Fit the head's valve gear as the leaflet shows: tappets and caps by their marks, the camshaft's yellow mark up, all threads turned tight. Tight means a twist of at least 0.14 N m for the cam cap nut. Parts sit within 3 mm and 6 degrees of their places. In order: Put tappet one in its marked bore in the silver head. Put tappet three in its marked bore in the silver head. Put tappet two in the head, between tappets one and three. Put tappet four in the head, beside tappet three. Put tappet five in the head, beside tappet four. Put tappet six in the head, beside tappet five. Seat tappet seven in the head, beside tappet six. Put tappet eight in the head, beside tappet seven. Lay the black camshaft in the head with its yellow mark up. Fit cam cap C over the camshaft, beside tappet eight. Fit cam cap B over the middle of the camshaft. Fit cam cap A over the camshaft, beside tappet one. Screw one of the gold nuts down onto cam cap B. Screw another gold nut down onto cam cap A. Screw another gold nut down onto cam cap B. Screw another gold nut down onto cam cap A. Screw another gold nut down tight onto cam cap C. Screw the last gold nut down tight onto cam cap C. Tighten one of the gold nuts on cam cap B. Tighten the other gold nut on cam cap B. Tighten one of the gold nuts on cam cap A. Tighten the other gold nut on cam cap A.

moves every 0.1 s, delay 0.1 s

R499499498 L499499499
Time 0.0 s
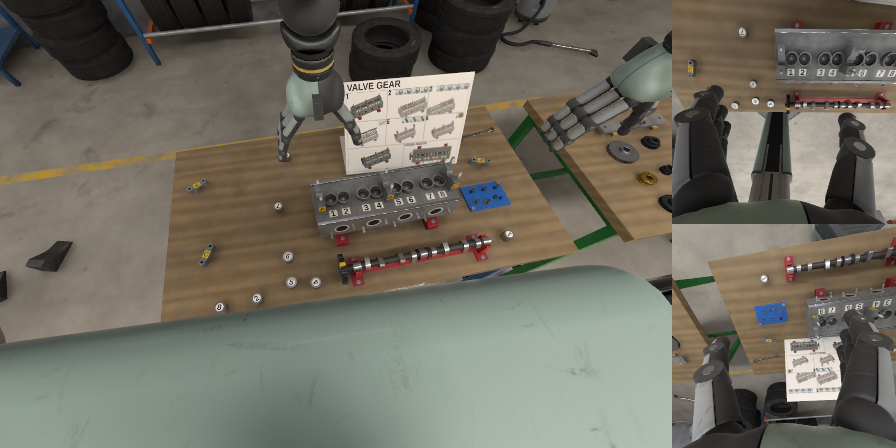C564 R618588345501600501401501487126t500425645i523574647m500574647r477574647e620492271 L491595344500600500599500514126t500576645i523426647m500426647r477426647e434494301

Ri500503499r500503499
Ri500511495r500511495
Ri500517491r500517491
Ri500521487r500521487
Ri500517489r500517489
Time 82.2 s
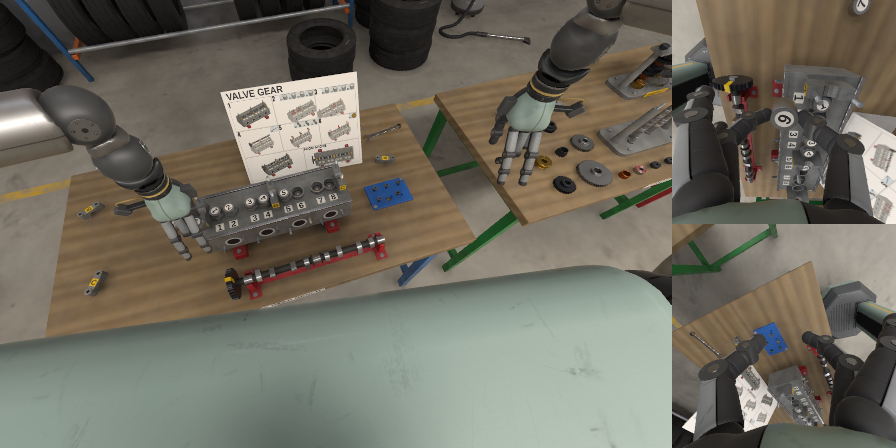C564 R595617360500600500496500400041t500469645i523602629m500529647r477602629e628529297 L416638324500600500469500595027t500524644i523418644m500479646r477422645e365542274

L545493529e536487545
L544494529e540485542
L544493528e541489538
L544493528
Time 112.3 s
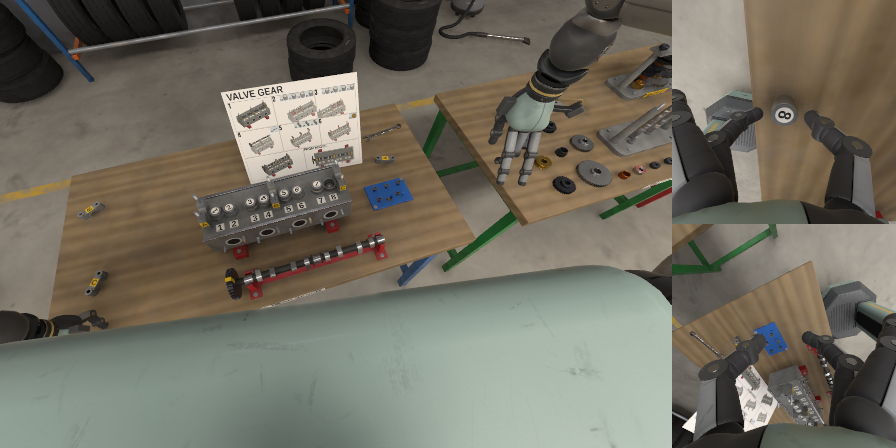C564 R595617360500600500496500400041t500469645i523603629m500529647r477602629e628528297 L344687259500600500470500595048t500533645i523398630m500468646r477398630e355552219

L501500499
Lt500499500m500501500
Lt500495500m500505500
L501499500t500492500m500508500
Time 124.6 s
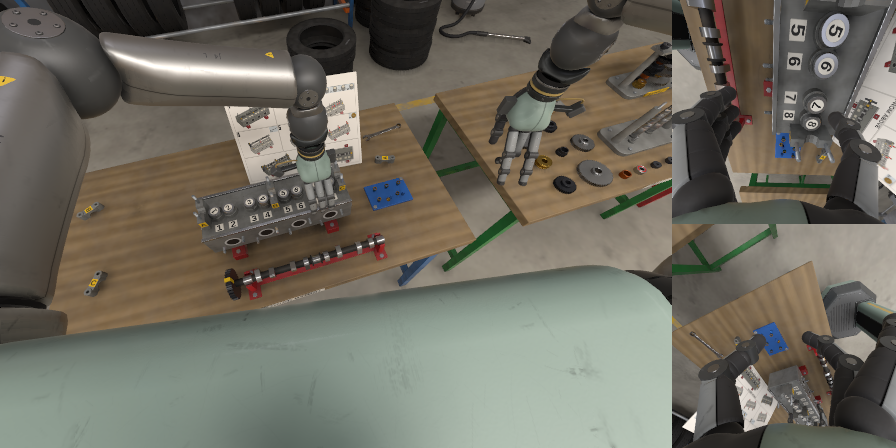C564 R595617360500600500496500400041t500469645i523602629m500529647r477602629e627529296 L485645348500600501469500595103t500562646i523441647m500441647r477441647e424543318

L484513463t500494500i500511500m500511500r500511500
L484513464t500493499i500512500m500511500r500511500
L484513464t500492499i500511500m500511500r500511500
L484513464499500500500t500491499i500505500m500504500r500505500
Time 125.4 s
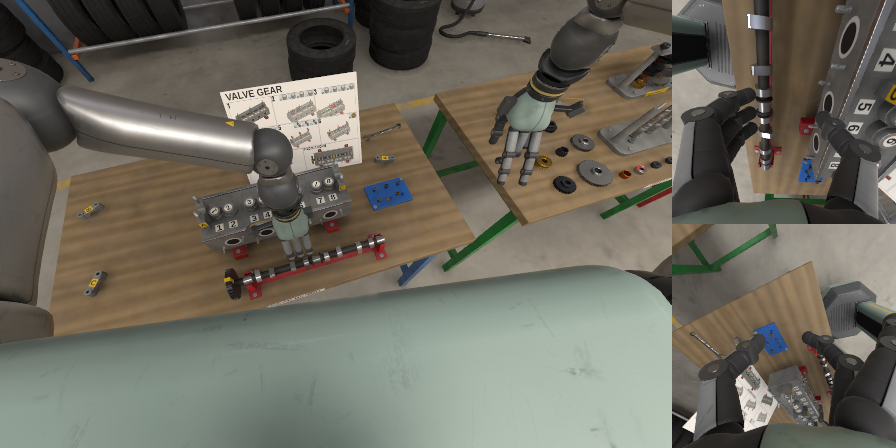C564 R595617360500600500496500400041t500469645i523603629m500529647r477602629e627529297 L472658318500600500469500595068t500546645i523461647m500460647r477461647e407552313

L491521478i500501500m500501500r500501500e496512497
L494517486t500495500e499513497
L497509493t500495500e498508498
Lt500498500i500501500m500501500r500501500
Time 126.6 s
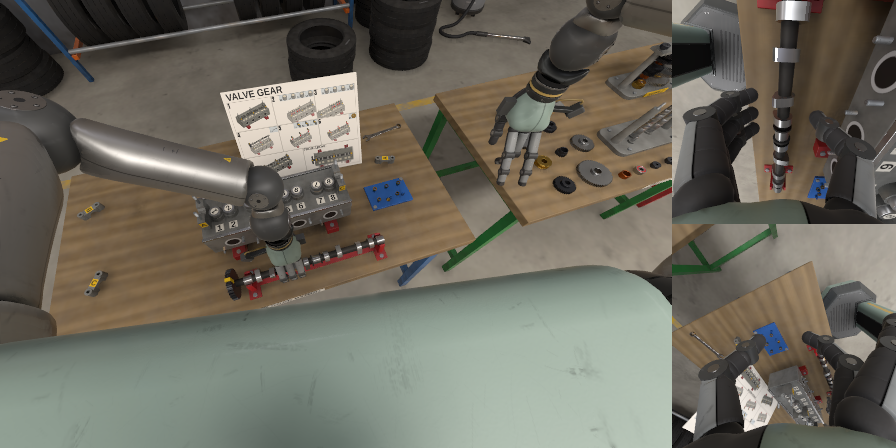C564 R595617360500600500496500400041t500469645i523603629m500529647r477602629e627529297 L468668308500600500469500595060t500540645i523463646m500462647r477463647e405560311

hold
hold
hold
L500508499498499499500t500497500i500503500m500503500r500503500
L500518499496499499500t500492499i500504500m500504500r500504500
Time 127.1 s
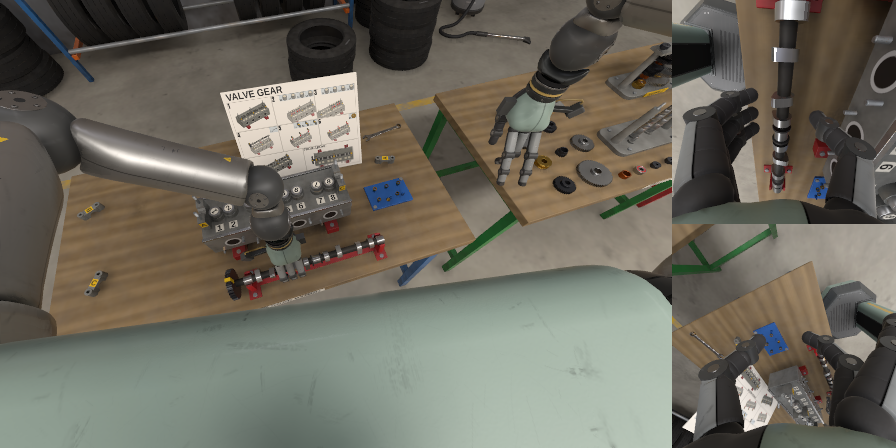C564 R595617360500600500496500400041t500469645i523602629m500529647r477602629e627529297 L468669308500600499469501595060t500539645i523463646m500462647r477463647e405561311

L499521499t500499500i500501500m500501500r500501500
L500520499t500496500i500502500m500503500r500503500
L500518499t500501500i500501500m500501500r500501500
L500516498
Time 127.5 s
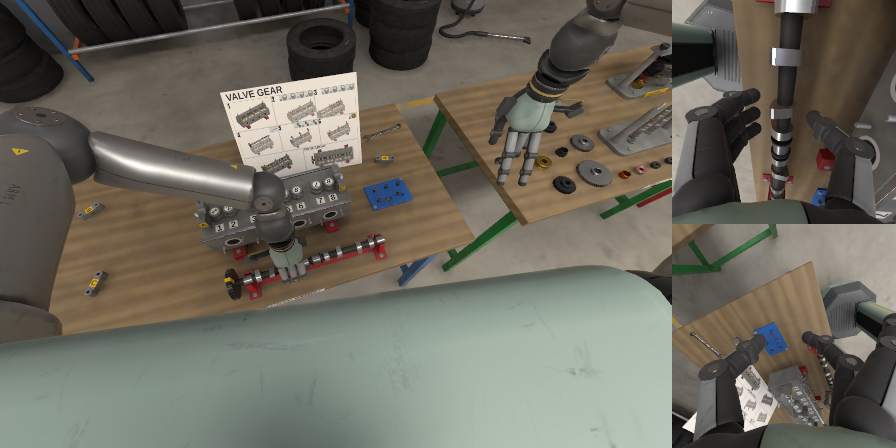C564 R595617360500600500496500400041t500469645i523602629m500529647r477602629e627529297 L468677308501600496469504595053t500536645i523465646m500465647r477465647e406565310

L499509498
hold
hold
Lt500498500i500502500m500502500r500502500
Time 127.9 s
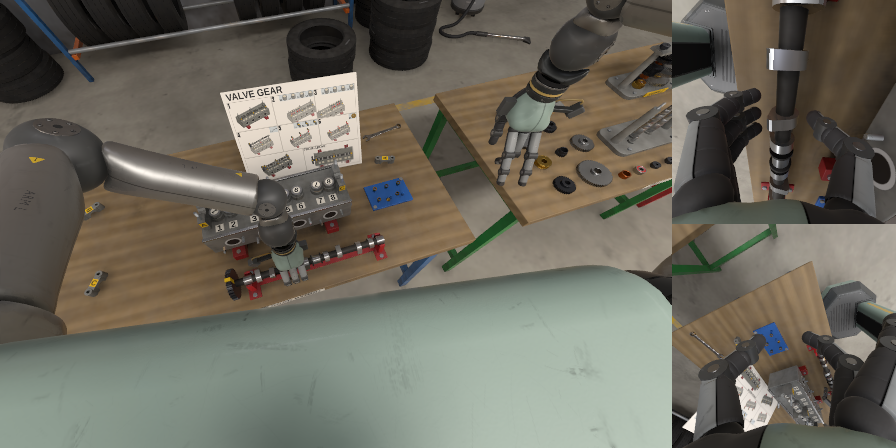C564 R595617360500600500496500400041t500469645i523603629m500529647r477602629e627529297 L468681308501600496469504595053t500536645i523466646m500465647r477466647e406568310

Lt500495500i500505500m500506500r500505500
Lt500491500i500508500m500509500r500509500
Lt500489500i500511500m500511500r500511500
Lt500488500i500512500m500512500r500512500
Lt500488500i500512500m500512500r500512500
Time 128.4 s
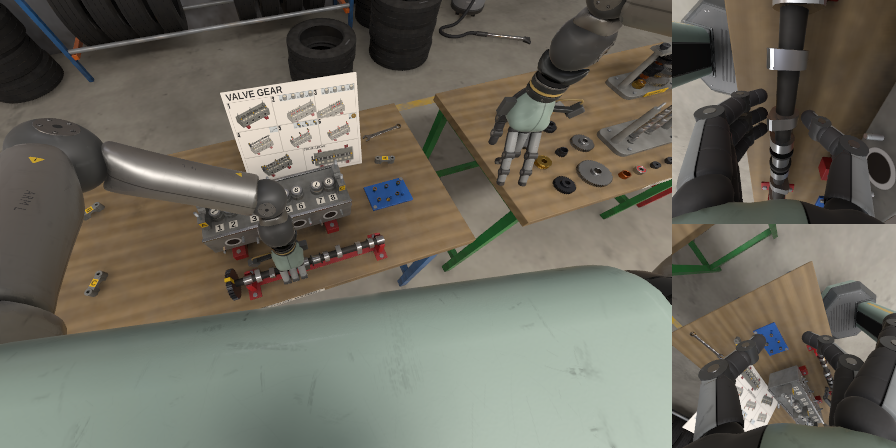C564 R595617360500600500496500400041t500469645i523602629m500529647r477602629e627529297 L468681308501600496469504595032t500526645i523476647m500476647r477477647e406568310

Lt500488500i500512500m500512500r500512500
Lt500493498i500503499m500505498r500503499
Lt500477489i500508495m500515493r500509495
Lt500463477i500516492m500523489r500516491
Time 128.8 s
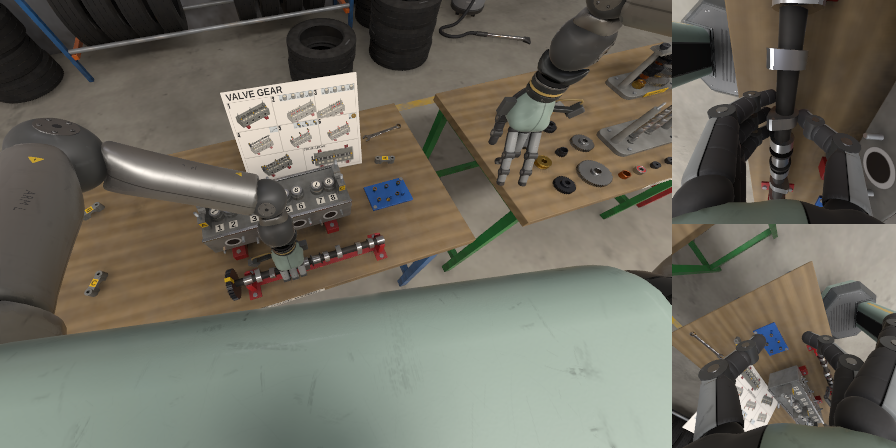C564 R595617360500600500496500400041t500469645i523603629m500529647r477602629e627529297 L468681308501600496469504595026t500523646i523483647m500479648r477484647e406568310

Lt500460473i500519491m500526488r500520490
Lt500460475i500521492m500529488r500522491
L500498498
hold
Li500521491
hold
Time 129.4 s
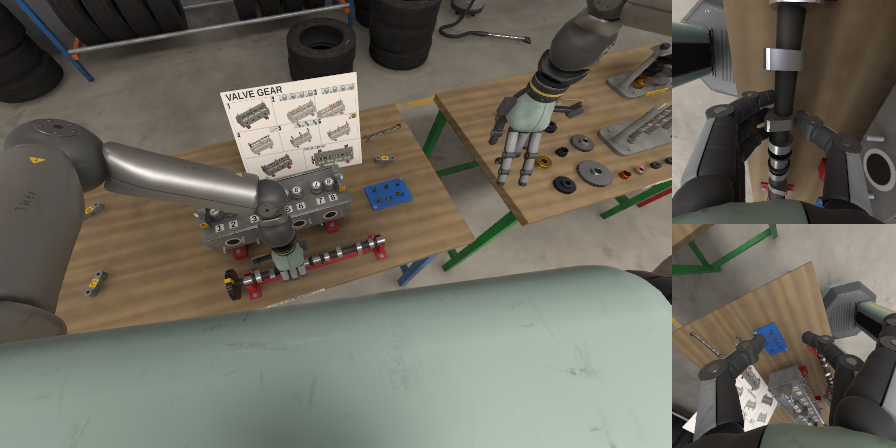C564 R595617360500600500496500400041t500469645i523602629m500529647r477602629e627529296 L468682308501600496469504595024t500520644i523484646m500479647r477484646e406569309

hold
L499487499
L498475500501500500500
L497463504502500500500t500461475m500528489r500522490e492473503
L493457508503500500500e490466502
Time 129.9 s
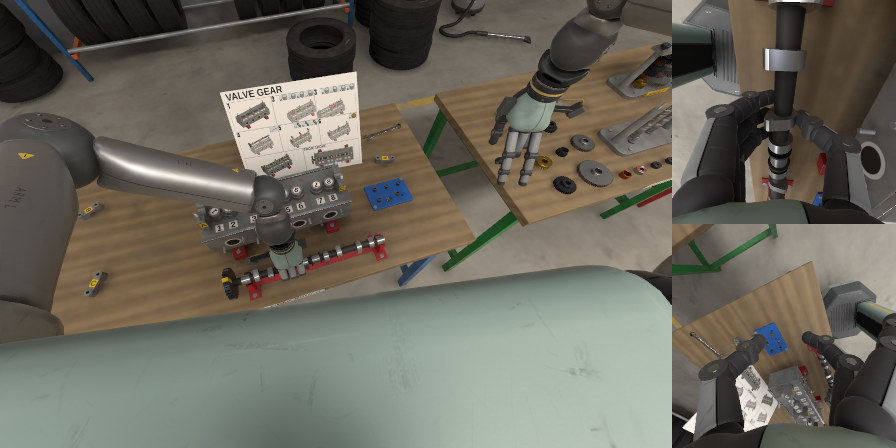C564 R595617360500600500496500400041t500469645i523602629m500529647r477602629e628529296 L468676308500600496469504595024t500520644i523484646m500478647r477484647e406566309

L490451512e485465498
L487453516502500500500e482467495
L484460519e483471493
L483465521e485477493
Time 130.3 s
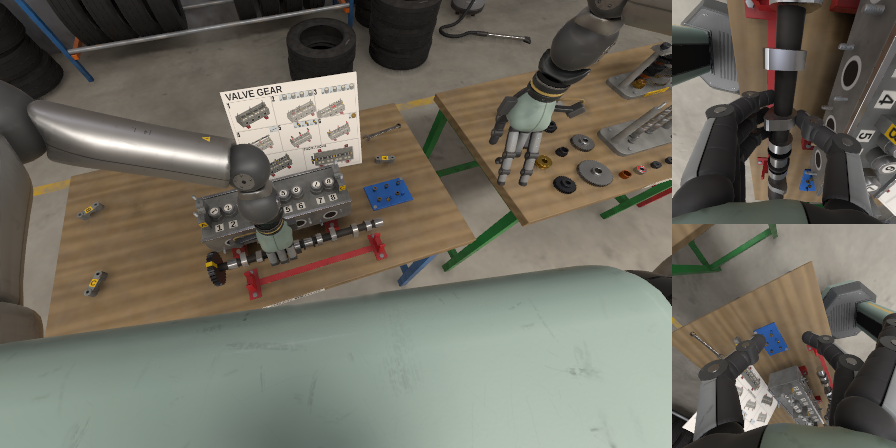C564 R595617360500600500496500400041t500469645i523602629m500529647r477602629e627529296 L463659314500600500469500595024t500520644i523483646m500478648r477483647e400553309

Re498500503 L483466522e487478492
L482466521e487475491
Re498501503 L483465521e488478491
L483466521e490478491
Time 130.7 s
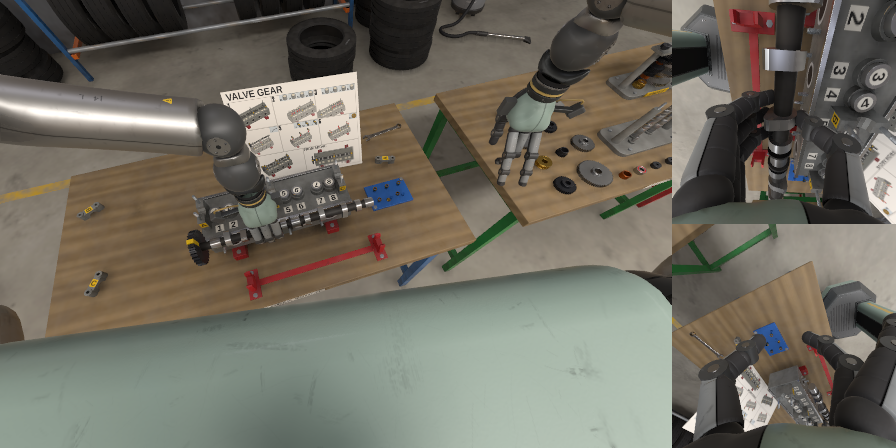C564 R595617360500600500496500400041t500469645i523603629m500529647r477602629e628529296 L456646324500600500469500595024t500520644i523483646m500478648r477483647e394543305

L482466522e491477491
L481468523e493484492
L480475525e495489494
Re496495503 L477485527e498493497
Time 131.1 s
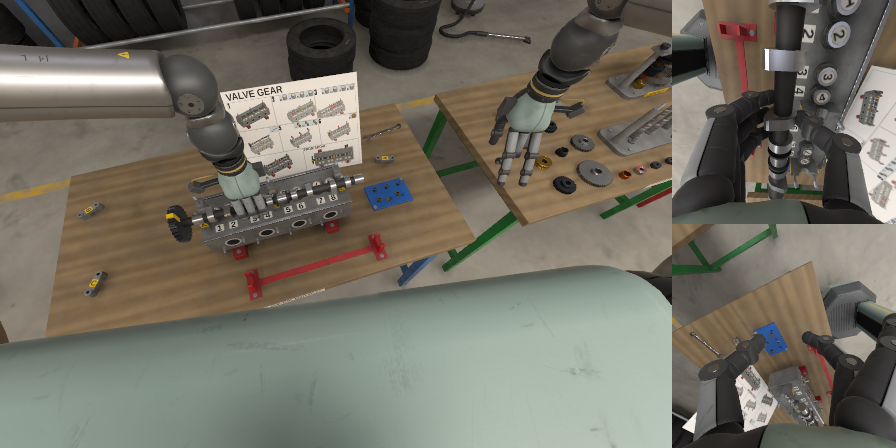C564 R595617360500600500496500400041t500469645i523603629m500529647r477602629e628529296 L448635334500600499469501595024t500520644i523483646m500478648r477483647e389536301

L476496529e501499500
L478504527e504503503
L484509519501501499500e503507503
L490509511501501498500e500507501
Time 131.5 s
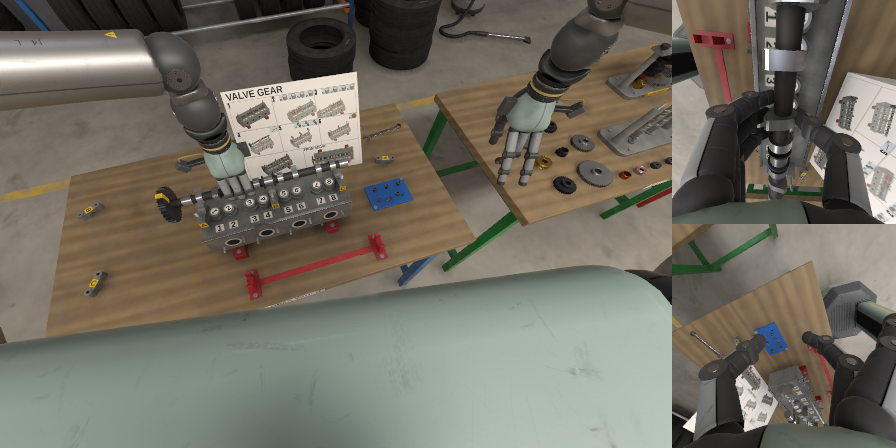C564 R595617360500600500496500400041t500469645i523602629m500529647r477602629e628528296 L438636346500600499469501595024t500520644i523483646m500478648r477484647e389535300

L496503504e499504500
Le501502501
hold
hold
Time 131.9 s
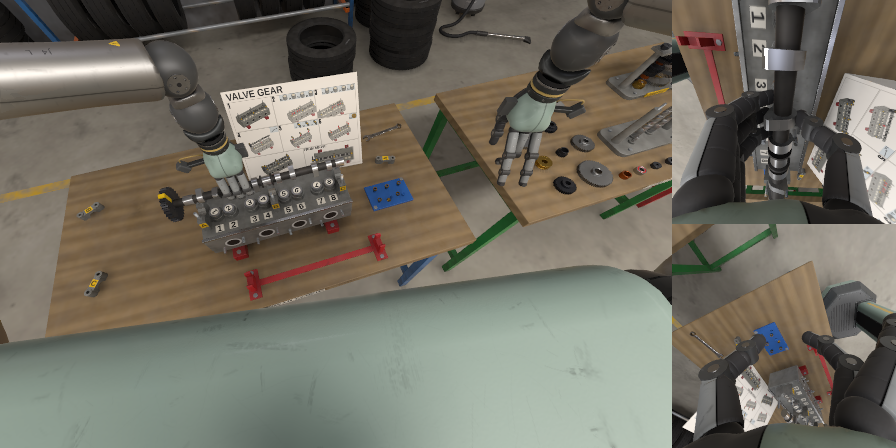C564 R595617359500600500496500400041t500469645i523603629m500529647r477602629e628528296 L437640349502600500469501595024t500520644i523483646m500478648r477483647e388538300

hold
hold
L500493498
hold
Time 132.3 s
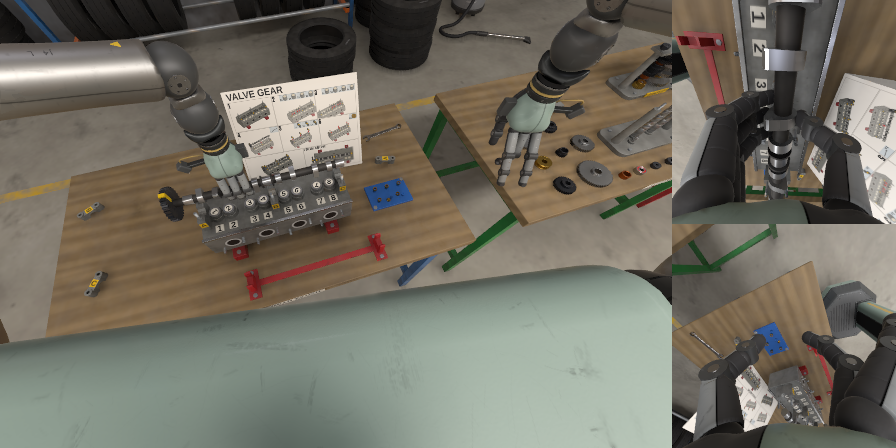C564 R595617360500600500496500400041t500469645i523603629m500529647r477602629e628528296 L437640349502600500469501595024t500520644i523483646m500478648r477483647e388538300

hold
hold
hold
L501499499498500499500e506500504
L501504499495499498500e509505507
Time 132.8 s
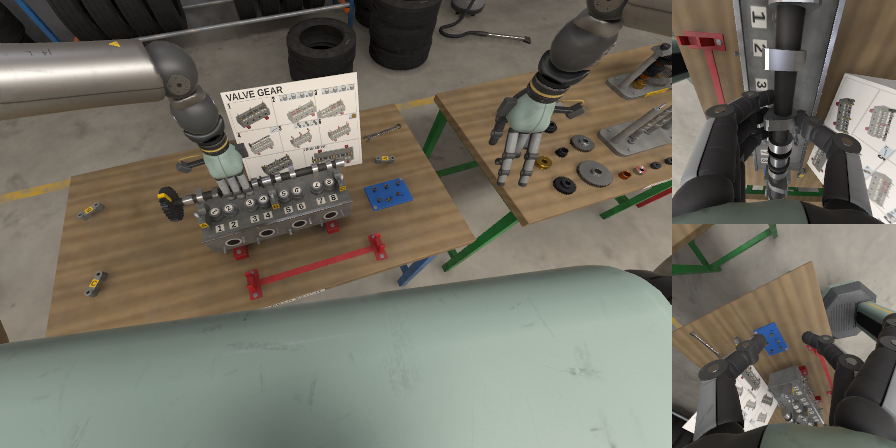C564 R595617360500600500496500400041t500469645i523602629m500529647r477602629e628528296 L437640349502600500469501595024t500520644i523483646m500478648r477483647e388538300

L500508499e508504506
L499509498498500499500e505504504
L499509498
L500506498
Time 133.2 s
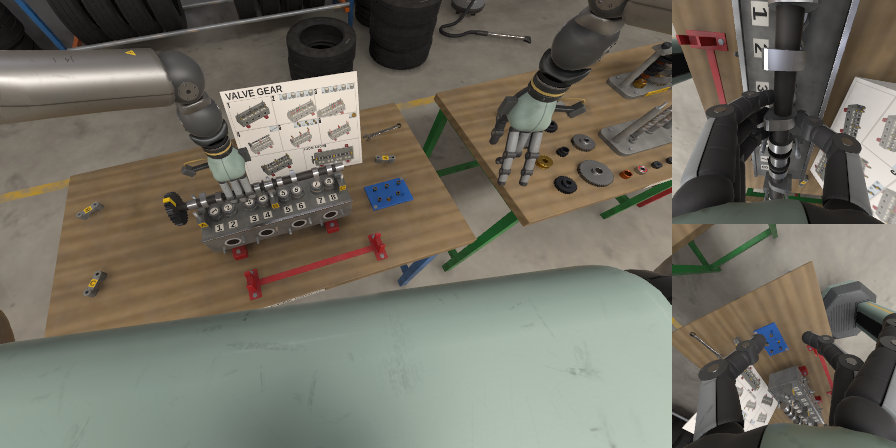C564 R595616359500600500496500400041t500469645i523602629m500529647r477602629e628528295 L437646348504600494469507595024t500520644i523483646m500478648r477483647e390540302

L500502498
hold
L500493499
hold
hold
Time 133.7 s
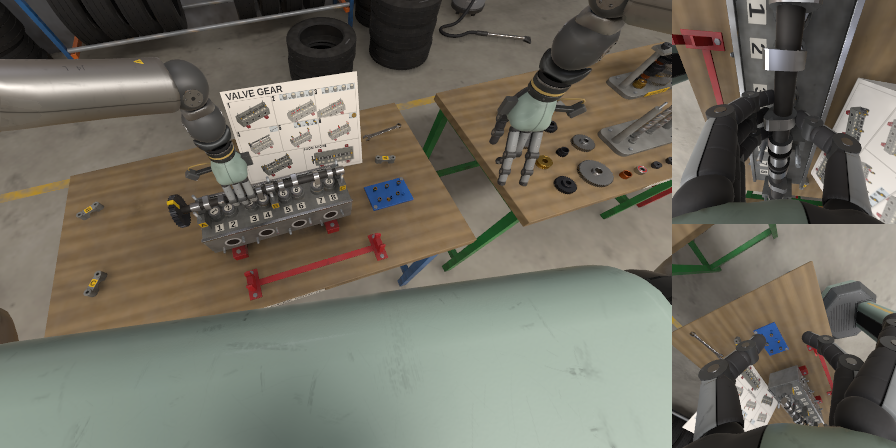C564 R595616359500600500496500400041t500469645i523603629m500529647r477602629e628528296 L437649349504600494469507595024t500520644i523483646m500478648r477483647e391542303

hold
hold
L499493498
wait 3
L500495499
L500497499
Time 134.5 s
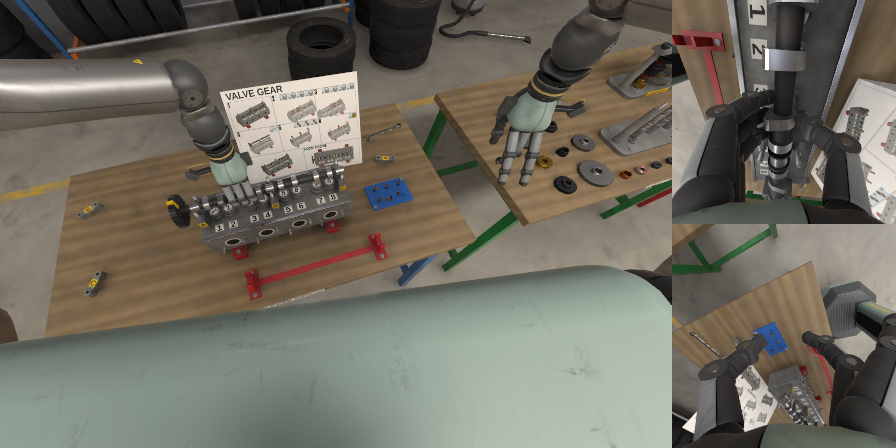C564 R595616360500600500496500400041t500469645i523602629m500529647r477602629e628528296 L437649348504600494469507595024t500520644i523483646m500478648r477483647e391542303

L499499498
L499499498
L500498498500499499500
L500498499
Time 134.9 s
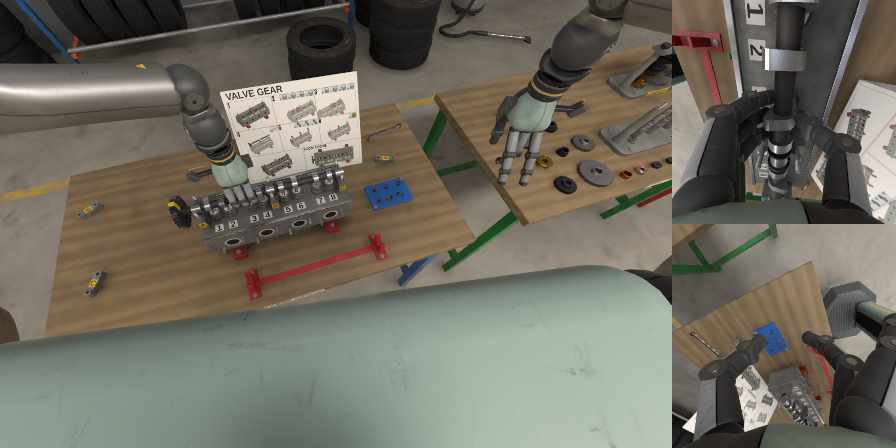C564 R595616360500600500496500400041t500469645i523603629m500529647r477602629e628528296 L437651348504600494469507595024t500520644i523483646m500478648r477483647e391543303

L500499499
L500499498
L500498498
L500498498
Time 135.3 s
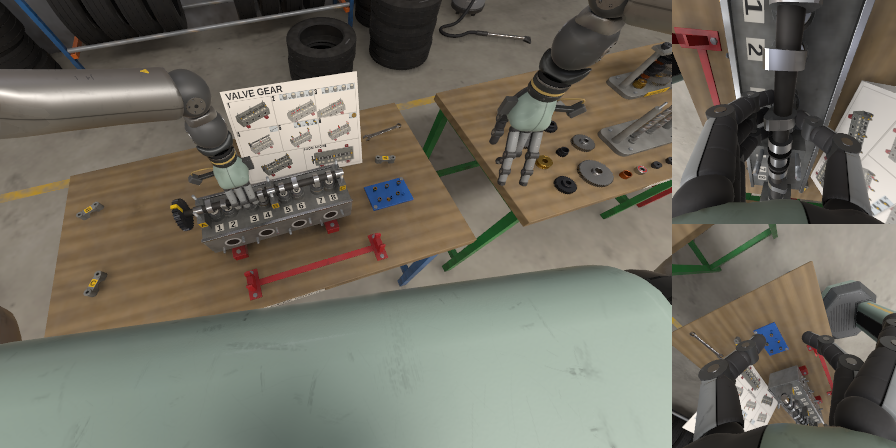C564 R595616359500600500496500400041t500469645i523602629m500529647r477602629e628528296 L437653348504600494468507595024t500520644i523483646m500478648r477483647e391545303

L500498499500500500500
L500499498
L500504498t500478490i500511496m500515495r500512495
Lt500501500i500501500m500501500r500500501
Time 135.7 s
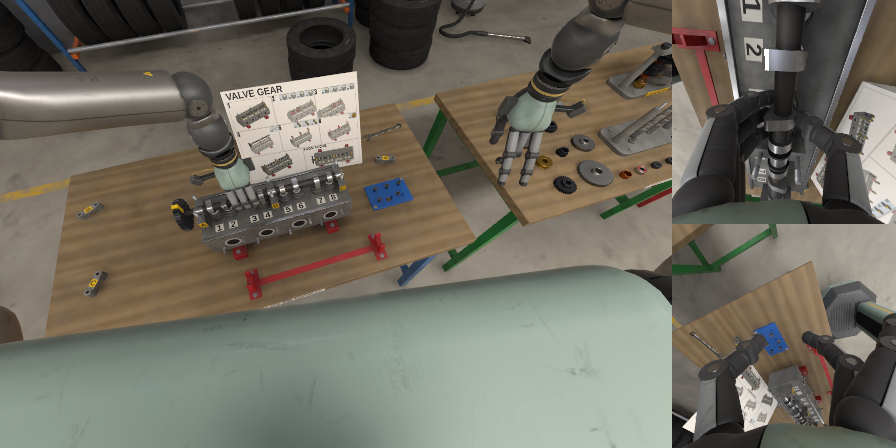C564 R595616360500600500496500400041t500469645i523603629m500529647r477602629e628528296 L437654349504600494468507595024t500519644i523483646m500478648r477483646e392546304

Li500499500m500499500r500499500
Lt500501500
Li500499500m500499500r500499500
Lt500501500i500499500m500499500r500499500
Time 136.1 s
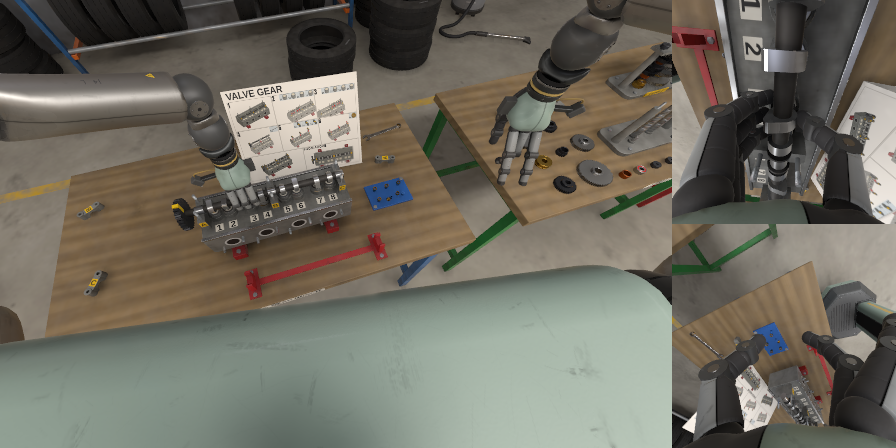C564 R595617360500600500496500400041t500469645i523602629m500529647r477602629e627528296 L437655349504600494468507595027t500522644i523482646m500477648r477482647e392546304

Lt500505500i500495500m500495500r500494500
Lt500509500i500490500m500493499r500488499
Lt500512501i500487500m500492499r500487500
Lt500509501
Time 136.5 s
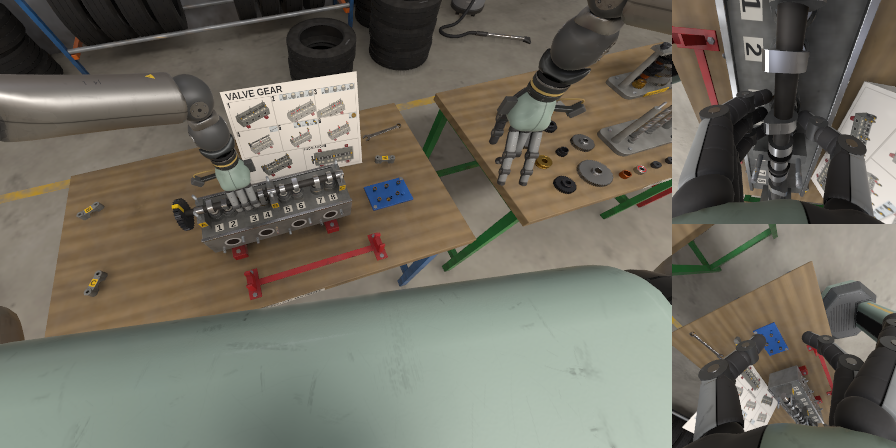C564 R595617360500600500496500400041t500469645i523603629m500529647r477602629e627528296 L437655349504600494468507595037t500527644i523476646m500472648r477475646e392546304

Lt500505501
hold
hold
hold
L499491498
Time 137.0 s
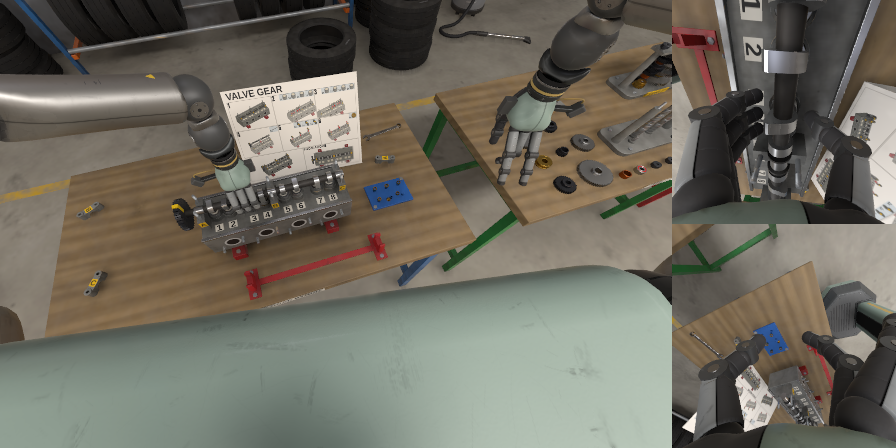C564 R595617360500600500496500400041t500469645i523602629m500529647r477602629e627528296 L437655349504600494468507595048t500533645i523468646m500468647r477468647e392546304

L499483498
L499476499
L499474499
L499476499
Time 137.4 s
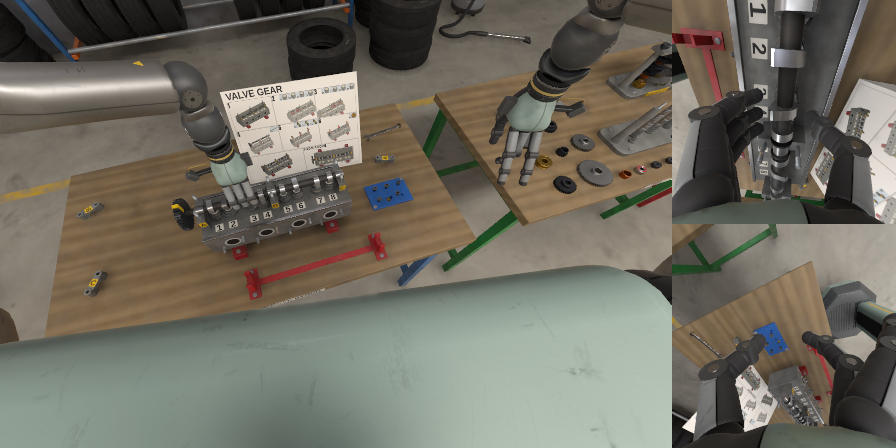C564 R595617360500600500496500400041t500469645i523602629m500529647r477602629e627528296 L437648349504600494468507595048t500533645i523468646m500468647r477468647e391543303

L500483499
L500491499
hold
L499499499
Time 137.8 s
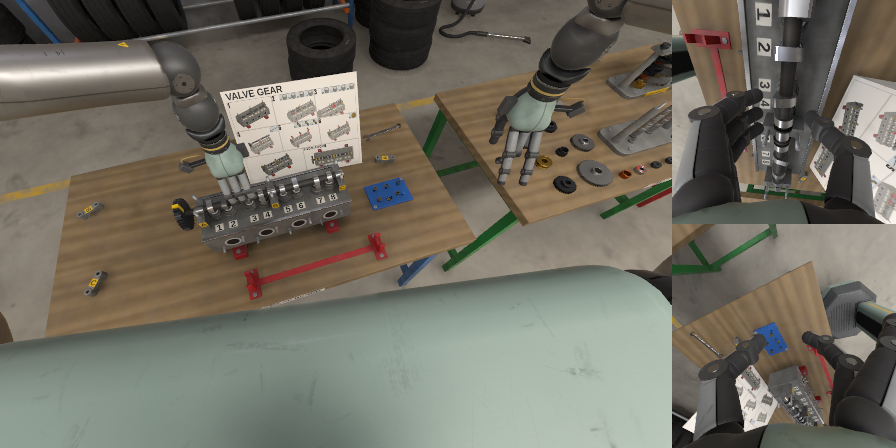C564 R595617360500600500496500400041t500469645i523603629m500529647r477602629e627528296 L437642349504600494468507595048t500533645i523468646m500468647r477468647e390539302

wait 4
L499500499
hold
hold
hold
Lt500503501i500496501m500498500r500496501
Lt500513503i500482502m500488502r500483502
Lt500524504i500459500m500473503r500457498
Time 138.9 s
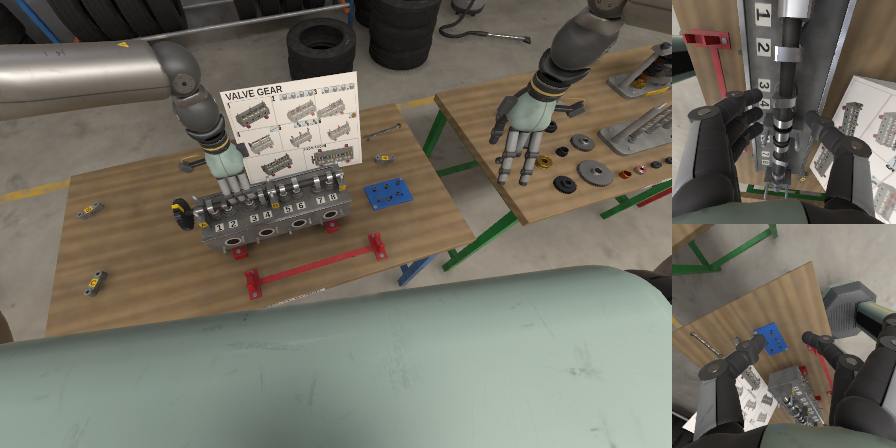C564 R595616360500600500496500400041t500469645i523603629m500529647r477602629e627528296 L437642349504600494468507595050t500534645i523466647m500467647r477466647e390539302

Lt500534501i500445490m500464500r500442487
Lt500530498i500452485m500470497r500448481
Li500473487r500468483
Lt500513497i500487491r500485490
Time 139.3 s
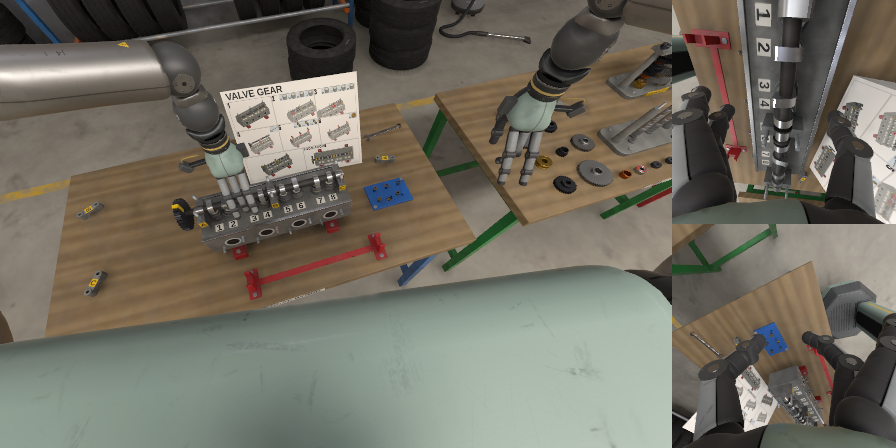C564 R595616360500600500496500400041t500469645i523602629m500529647r477602629e627528296 L437642349504600494468507595117t500566648i523410639m500431648r477408637e390539302

Lt500507498i500490492m500497499r500493495
hold
L494498496500501500500t500498499m500503500
L485496492501502501500t500494499m500507500
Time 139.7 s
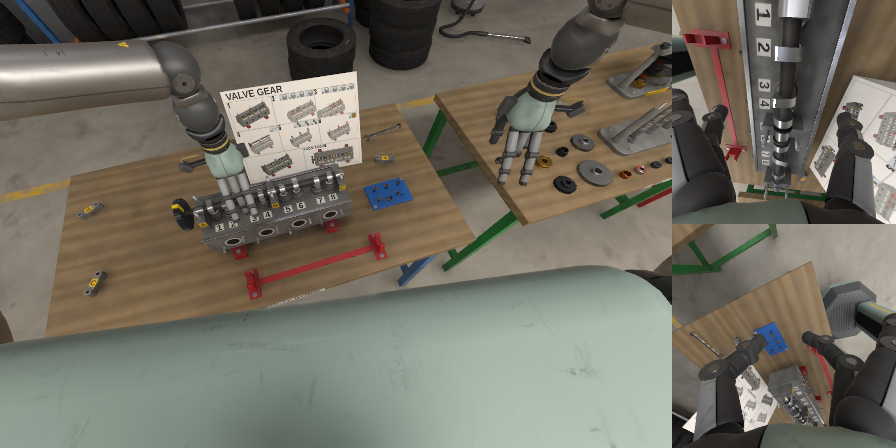C564 R595617360500600500496500400041t500469645i523602629m500529647r477602629e627528296 L437642349504600494469507595126t500574646i523398630m500426647r477397629e390539302

L474494488501502501500t500491499m500510500e483491486
L464492483502503501500t500490499m500511499
L457490480502504501500t500491500m500511500
L455489479502504501500t500492500m500504500
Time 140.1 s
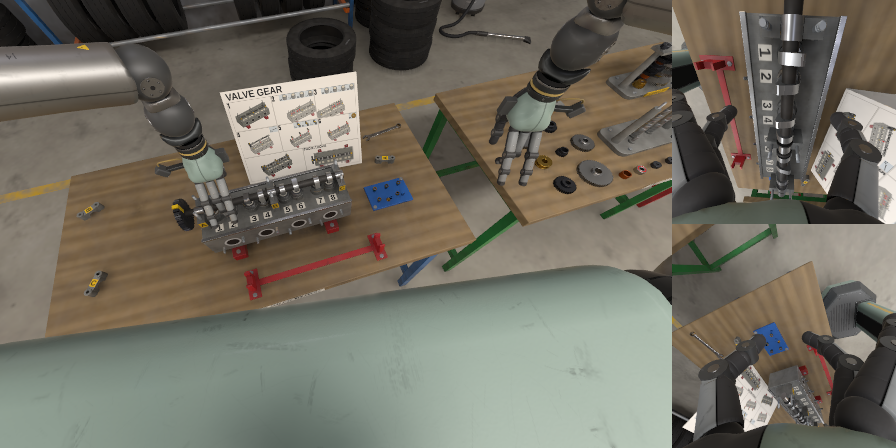C564 R595617360500600500496500400041t500469645i523602629m500529647r477602629e627528296 L424639343502600496472504596108t500564645i523397629m500439647r477397629e382536296

L453489479502504501500t500493500m500504500
L453490478502504502500t500499501i500501500m500508501r500501501
L454491479502504502500t500486502i500503502m500533499r500503503
L454493479501504501500t500503499i500500499m500501500r500501500e480499466
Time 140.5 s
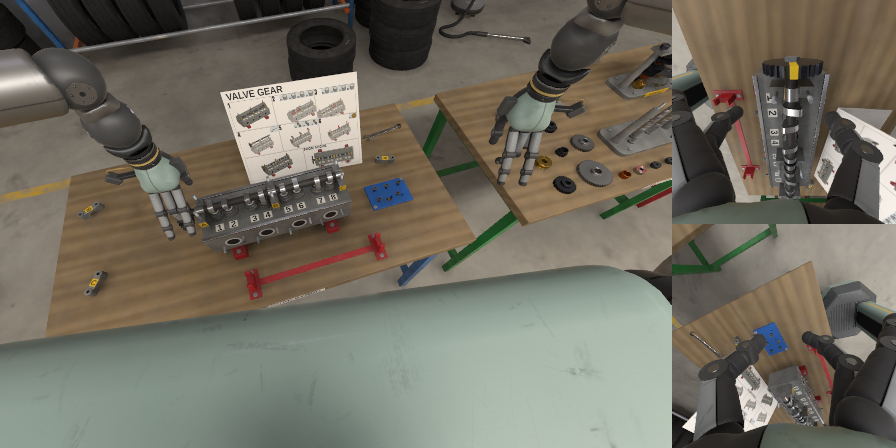C564 R595617360500600500496500400041t500469645i523602629m500529647r477602629e628528297 L404635335500600499478501598094t500559646i523398630m500447647r477397629e369535280

L454500479500504500500t500500499i500498499m500494499r500500499e483502468
L456510480500504500500t500498498i500498499m500489499r500498498e485507470
L457518480500504501500t500499499m500493499e488510474
L459522481500504501500
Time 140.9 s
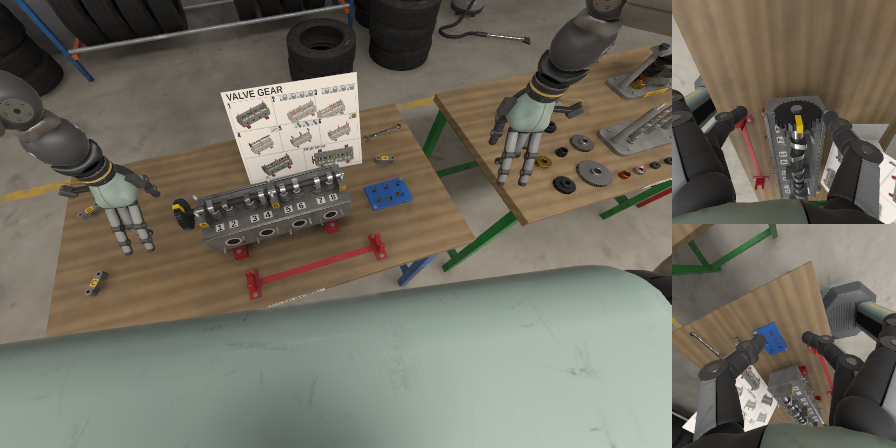C564 R595617360500600500496500400041t500469645i523602629m500529647r477602629e628528297 L385637326500600500485500599089t500556645i523397629m500449647r477398629e361536265

L460524482500504500500
L460525482500503500500e493517481
L459525481500503500500e493519481
L459524481500504500500e494517484
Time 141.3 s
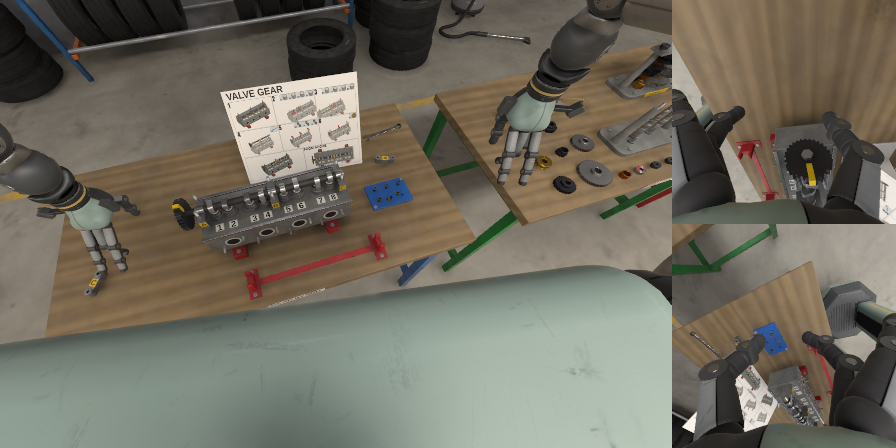C564 R595617360500600500496500400041t500469645i523602629m500529647r477602629e628528297 L367648318500600500490500600091t500555645i523398629m500446647r477397629e357542254

L460524481500504501500e498511488
L461524481501504501500
L461523482501503500500
L460524481500503500500
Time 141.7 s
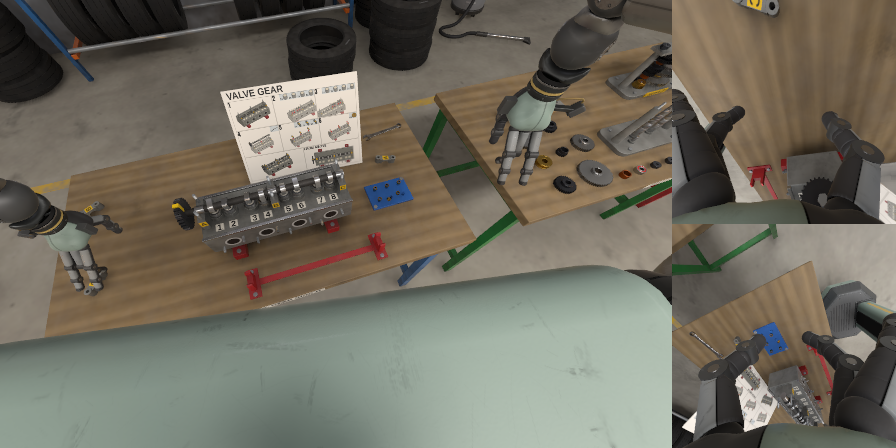C564 R595616360500600500496500400041t500469645i523603629m500529647r477602629e628528297 L349659310500600500496500600091t500555645i523398629m500446647r477397629e355548248

L460524481500504501500
L460524481500504501500
L461523483500503500500
L464522484501503500500e503516507
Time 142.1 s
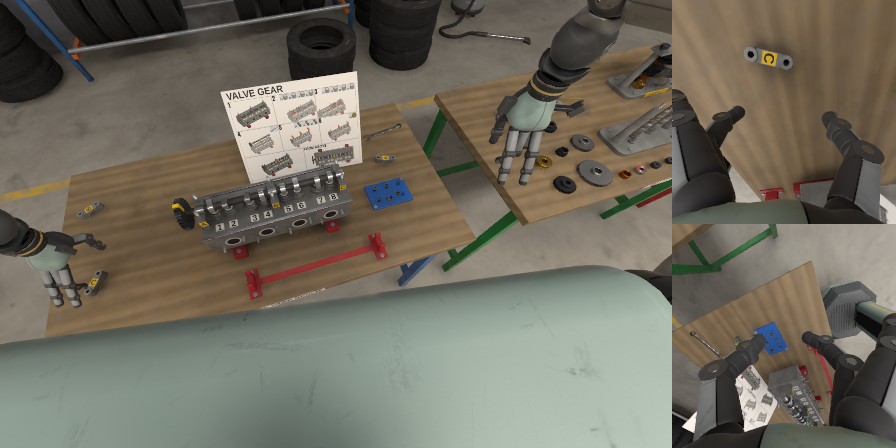C564 R595616360500600500496500400041t500469645i523603629m500529647r477602629e628528297 L332670302500600499502501600091t500555645i523398629m500446647r477397629e355551248

L472519486501503501500
L481516488500502501500
L490509495
L497503498
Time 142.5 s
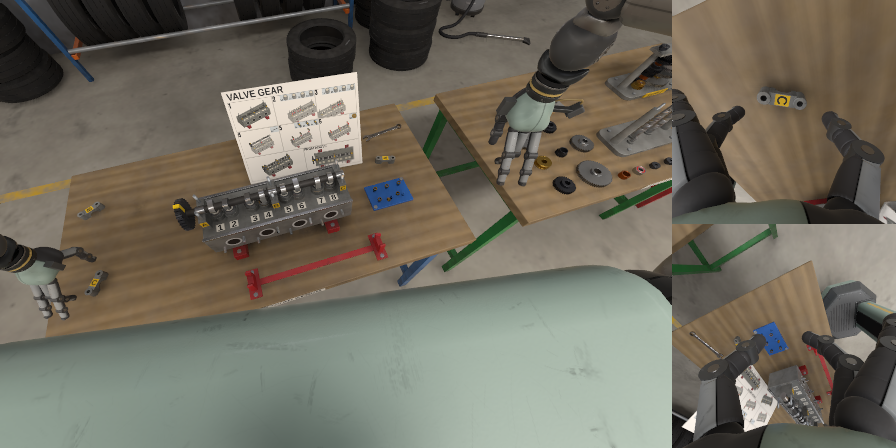C564 R595617360500600500496500400041t500469645i523603629m500529647r477602629e628528297 L320679297500600500506500600091t500555645i523398629m500446647r477397629e357558252

hold
hold
hold
hold
hold
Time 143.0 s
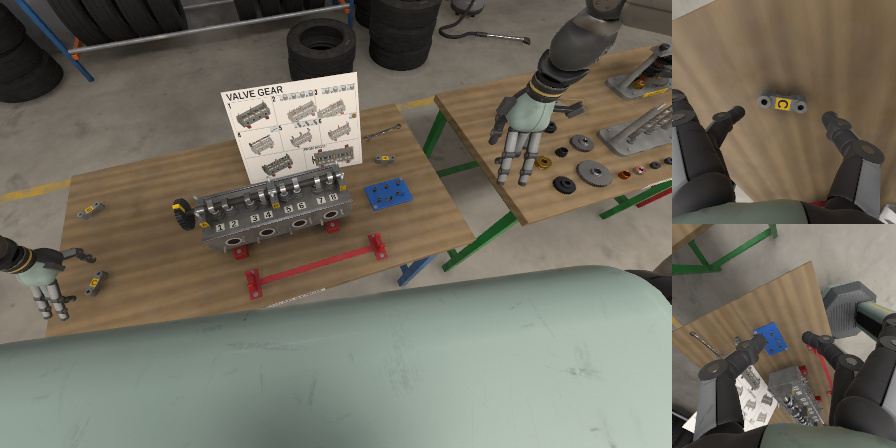C564 R595617360500600500496500400041t500469645i523603629m500529647r477602629e628528297 L320679297500600500505500600091t500555645i523398629m500446647r477397629e357558251

L502499500
hold
hold
hold
L502506498500499500500
